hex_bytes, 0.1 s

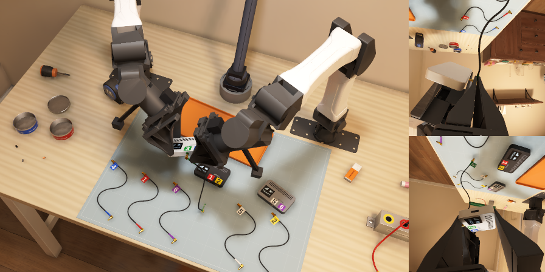R -63 869 572, 66 64 -39, 22 34 92, 57. L -10 851 520, -84 52 15, -26 -15 -95, 3. Camera 1070, 1 82 57, 100 -1 0

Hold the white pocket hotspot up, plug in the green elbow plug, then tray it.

8008008008008008005E08027F2802800800800FFF
